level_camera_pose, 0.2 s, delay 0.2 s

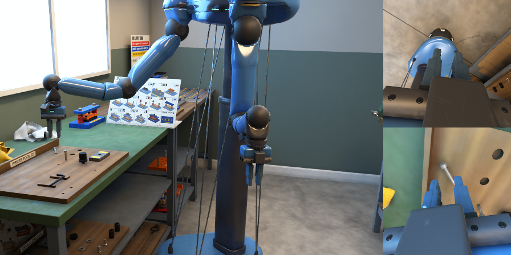R -582 431 1535, -2 100 -1, 99 2 15, 24. L 220 477 1163, 0 100 -1, -98 0 -18, 21. Base. Camera 1376, 0 24 97, 100 -2 0
R354608634498600499599502515024 L555619541500600499402500482021 B500500500

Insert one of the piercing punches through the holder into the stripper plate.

R355617632500600500592500540024
